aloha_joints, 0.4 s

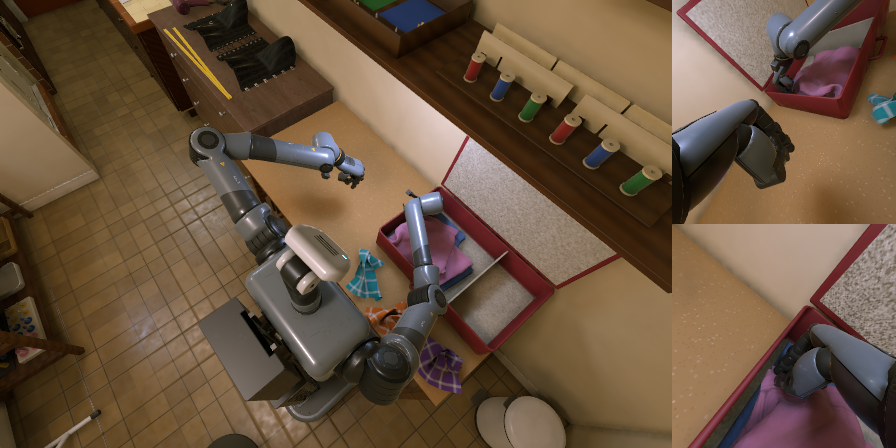R joints 59 4 -54 54 31 -64 54, 679 96 69, -14 10 -98, 99 10 -13, 0, tips 16 37 123, 24 50 125, 6 48 123, -13 42 57. L joints 34 114 -45 133 106 -32 -5, 474 311 215, -2 -1 -100, -80 59 1, 0, tips 23 -44 81, 24 -48 124, 6 -43 75, -13 -40 67. Torso joints 660. Base. Camera -24 -187 1218, 30 36 -88, 77 -64 0
[0.590, 1.996, -0.777, 2.314, 1.856, -0.551, -0.089, 0.00, 0.023, -0.044, 0.081, 0.024, -0.048, 0.124, 0.006, -0.043, 0.075, -0.013, -0.040, 0.067, 1.035, 0.068, -0.942, 0.939, 0.542, -1.115, 0.946, 0.00, 0.016, 0.037, 0.123, 0.024, 0.050, 0.125, 0.006, 0.048, 0.123, -0.013, 0.042, 0.057, 0.660, 0.000, 0.000, 0.000]

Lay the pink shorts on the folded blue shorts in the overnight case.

[0.590, 1.996, -0.777, 2.314, 1.855, -0.551, -0.090, 0.00, 0.023, -0.044, 0.081, 0.024, -0.047, 0.124, 0.006, -0.044, 0.075, -0.013, -0.040, 0.067, 1.048, 0.077, -0.927, 0.954, 0.550, -1.138, 0.937, 0.00, 0.022, 0.070, 0.107, 0.022, 0.030, 0.115, 0.006, 0.036, 0.115, -0.013, 0.043, 0.056, 0.660, 0.000, 0.000, 0.000]
